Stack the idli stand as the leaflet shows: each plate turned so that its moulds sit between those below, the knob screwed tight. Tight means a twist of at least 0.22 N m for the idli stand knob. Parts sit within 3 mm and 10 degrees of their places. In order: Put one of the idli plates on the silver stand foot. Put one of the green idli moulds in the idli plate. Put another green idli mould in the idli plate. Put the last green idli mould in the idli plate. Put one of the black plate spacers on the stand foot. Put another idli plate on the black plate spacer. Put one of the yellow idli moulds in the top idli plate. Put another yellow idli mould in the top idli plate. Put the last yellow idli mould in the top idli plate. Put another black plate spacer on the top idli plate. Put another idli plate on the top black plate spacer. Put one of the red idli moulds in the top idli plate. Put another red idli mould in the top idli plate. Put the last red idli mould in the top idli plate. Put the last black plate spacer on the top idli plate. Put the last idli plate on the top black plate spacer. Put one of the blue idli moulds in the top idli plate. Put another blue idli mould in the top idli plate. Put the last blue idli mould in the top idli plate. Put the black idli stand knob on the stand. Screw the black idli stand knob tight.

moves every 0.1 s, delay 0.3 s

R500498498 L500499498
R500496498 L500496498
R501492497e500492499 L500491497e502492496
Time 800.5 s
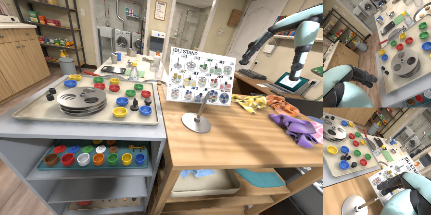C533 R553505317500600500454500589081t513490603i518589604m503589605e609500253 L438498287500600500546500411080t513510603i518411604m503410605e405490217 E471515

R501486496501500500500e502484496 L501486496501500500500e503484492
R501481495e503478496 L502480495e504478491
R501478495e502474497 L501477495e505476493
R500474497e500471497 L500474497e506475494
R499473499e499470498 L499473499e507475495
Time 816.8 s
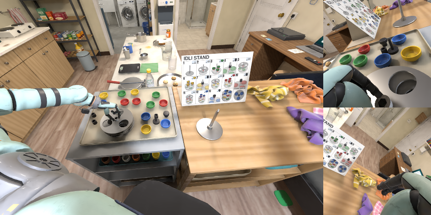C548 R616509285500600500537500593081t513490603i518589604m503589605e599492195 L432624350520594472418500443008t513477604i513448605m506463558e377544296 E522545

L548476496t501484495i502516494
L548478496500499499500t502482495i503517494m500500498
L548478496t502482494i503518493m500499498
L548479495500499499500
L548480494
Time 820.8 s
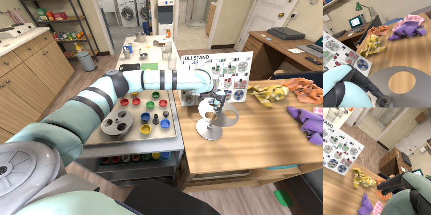C548 R615509285500600500537500593081t513490603i518589604m503589605e598492195 L558599342522594475422501437009t514477604i513448606m506462553e456558334 E522545

hold
hold
hold
hold
L498498499
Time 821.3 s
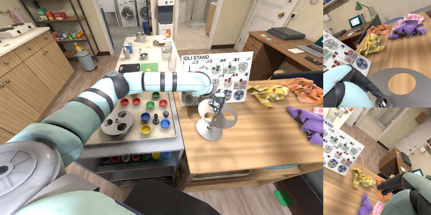C548 R616509285500600500537500593081t513490603i518589604m503589605e598492194 L558601341522594475422501437009t514477604i513448606m506462553e456559333 E522545

hold
L498498499
hold
hold
L498511499
L498526499
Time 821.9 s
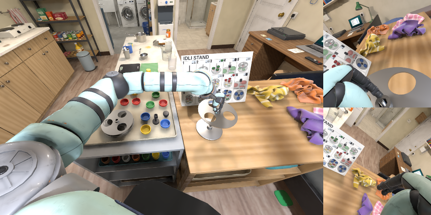C548 R616509285500600500537500593081t513490603i518589604m503589605e598492194 L558601341522594475422501437009t514477604i513448606m506462553e455559333 E522545

L499533499
L499535499
L498535499501499499500
L499534499
L499527499
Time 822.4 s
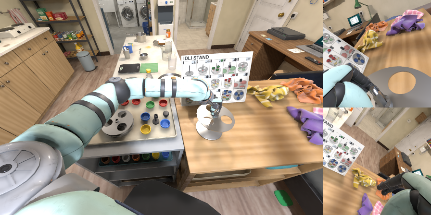C548 R615509285500600500537500593081t513490603i518589604m503589605e598492195 L558611342522594475422501437009t514477604i513448606m506462553e456565332 E522545

L499520499t501487496i502514495
L499511499t500495499i500505499
Lt500501500i500499500
Lt500501500
Lt500501500i500498500
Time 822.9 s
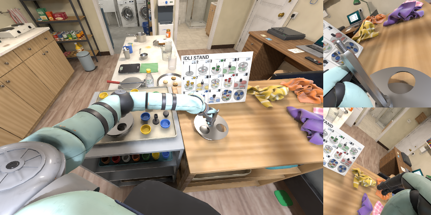C548 R616509285500600500537500593081t513490603i518589604m503589605e598492195 L558628342522594476423502437009t514477604i513448606m506462553e457575328 E522545

Lt500502500i500498500
L498499500t500505500i500493500m500500501
Lt500508500i500491499m500500502
Lt500506500m500502506
Lt500502500m500501507
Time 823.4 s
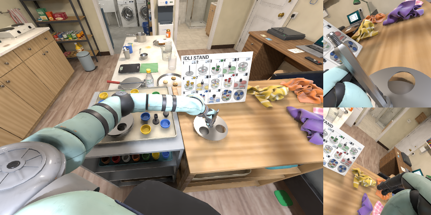C548 R616509285500600500537500593081t513490603i518589604m503589605e598492195 L558629342523594476423502437013t513480604i513445606m506462553e457576328 E522545

Lm500501506
L496493502m500500504
L491484509m500500503
L486477515t500506500i500494500
L483472517501501500500t500512500i500489500
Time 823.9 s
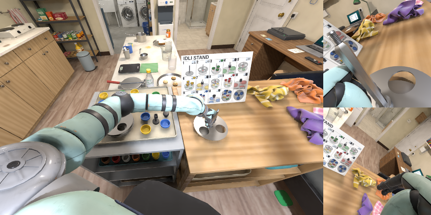C548 R616509285500600500537500593081t513490603i518589604m503589605e598492195 L558629342522594476423502437022t513485604i513436605m506464560e457576328 E522545

L477471522502501502500t500517500i500484500e483477509
L469474527503500503500t500514500i500487500e478476508
L462479531503500503500
L459486532504500504500
L458493533504500504500
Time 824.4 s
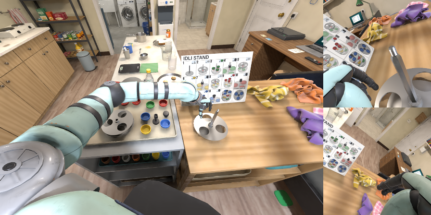C548 R616509285500600500537500593081t513490603i518589604m503589605e598492195 L548617352521595478422502437041t513497605i513424605m506464562e450568332 E522545

L458498533504500504500
L458501533504500504500
L458504533504500504500
L458506533504500504500
L458506533504500504500
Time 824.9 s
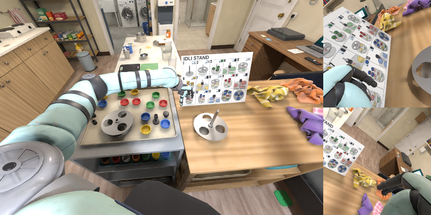C548 R616509285500600500537500593081t513490603i518589604m503589605e599492195 L526612371514598485422502437049t513503604i513419605m506464562e435561333 E522545

L458508533505500504500
L460509533505500504500
L460511532504500504500
L460512532505500504500
L464512528505499504500
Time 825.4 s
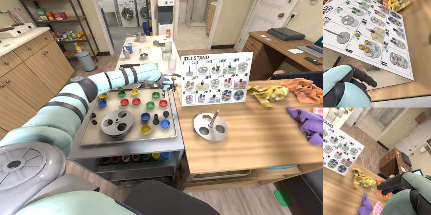C548 R616509285500600500537500593081t513490603i518589604m503589605e599492195 L502617390507600493422501438049t513503604i513419605m506464562e427562332 E522545

L473509522503499503500
L483505513502500502500
L493501505
hold
hold
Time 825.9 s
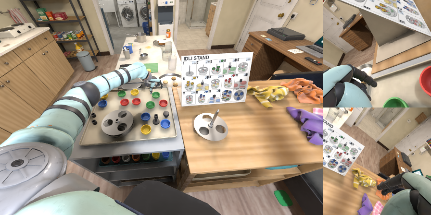C548 R616509285500600500537500593081t513490603i518589604m503589605e599492194 L484624405501600499422500437049t513503604i513419605m506464562e428566331 E522545

hold
hold
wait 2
L501498499
hold
hold
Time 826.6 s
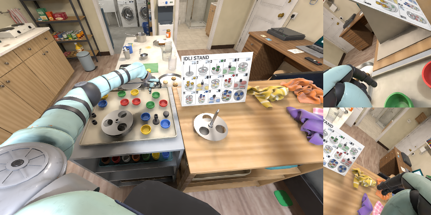C548 R616509285500600500537500593081t513490603i518589604m503589605e599492194 L483624406500600500422500437049t513503604i513419605m506464562e428567331 E522545

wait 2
Lt500502500i502497500m499499510
Lt500504500i505495500m498492527
Lt500506499i506493499m499468540
Lt500505499i506495499m500449533
Lm501459517
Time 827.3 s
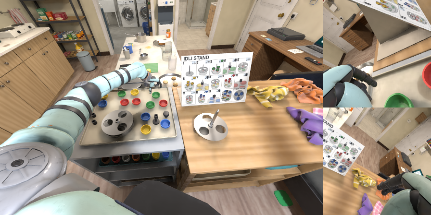C548 R616509285500600500537500593081t513490603i518589604m503589605e599492194 L483624406500600500422500437051t513504604i514417605m505464567e429567331 E522545

Lm502472503
Lt500501500m501488499
hold
Li500501501m500501500
L499506499t500495501i500508501m500505500
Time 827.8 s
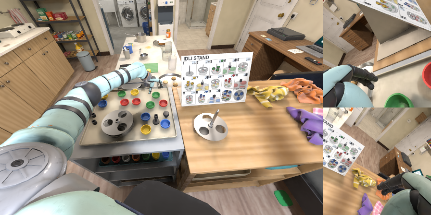C548 R616509285500600500537500593081t513490603i518589604m503589605e599492194 L483624406500600500422500437080t513510603i520411604m505415605e428567331 E522545

L498516499t500494501m500506500
L498520499t500492501i500508501m500510500
L500519499t500494500i500504500m500505500
L499513499501499500500t500494500i500505500m500505500
Lt500495500m500505500
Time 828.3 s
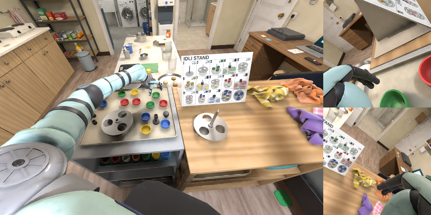C548 R616509285500600500537500593081t513490603i518589604m503589605e599492195 L483629406500600500422500438076t513506604i520419605m505416605e430569331 E522545

L499499499t500494500i500504500m500505500
L500498499500500500500t500494500i500504500m500505500
Lt500495500i500505500m500505500
Lt500495500i500504500m500505500
Lt500495500i500504500m500505500
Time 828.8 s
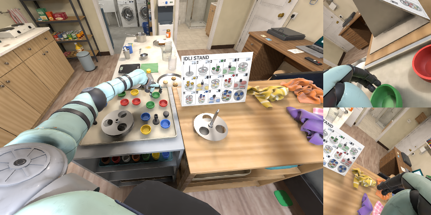C548 R616509285500600500537500593081t513490603i518589604m503589605e599492194 L483634406500600500422500437060t513497604i520425605m505425605e432572330 E522545

Lt500495500i500505500m500505500
Lt499500500i499500500m501500500
Lt500495500i500501500m500501500
Lt500490500i499502500m500503500
L500491498t501487499i500505500m500505499
L502479497t501489499m500506499e492487503
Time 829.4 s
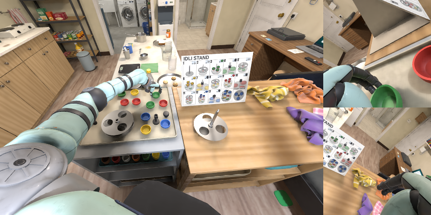C548 R616509285500600500537500593081t513490603i518589604m503589605e599492194 L483634406500600500422500437052t513494604i520429605m505429605e432572330 E522545

L511472490500503500500t501489499i500506500m500507499e490483503
L523471481500506500500e493485503
L532473475500507500500t500489499e498487503
L536479471499508500500e503490503
L538482470499508500500e508492504
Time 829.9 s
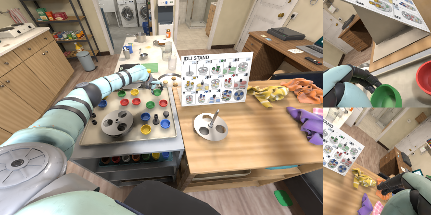C548 R616509285500600500537500593081t513490603i518589604m503589605e599492194 L487625404500600501421500439049t513491604i520430606m505429605e429568331 E522545

L540485470499508499500e511494504
L540487470500508499500
L539488470500508500500
L539490470499509500500
L540493470499509500500
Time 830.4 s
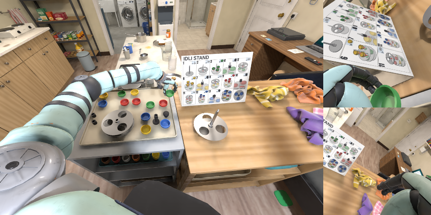C548 R616509285500600500537500593081t513490603i518589604m503589605e599492195 L508615388500600500413500451049t513491604i520430606m505429605e430561332 E522545

L540495469500508500500
L540497469500508499500
L539501470500508499500
L539505470500508500500
L538510470500508500500
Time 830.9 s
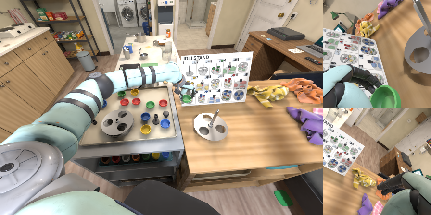C548 R616509285500600500537500593081t513490603i518589604m503589605e599492195 L530612372500600500406500466049t513491604i521430606m505429605e441560334 E522545

L535515473500507499500
L529516477500506499500
L521515483500505500500
L511510490500504500500
L503503496
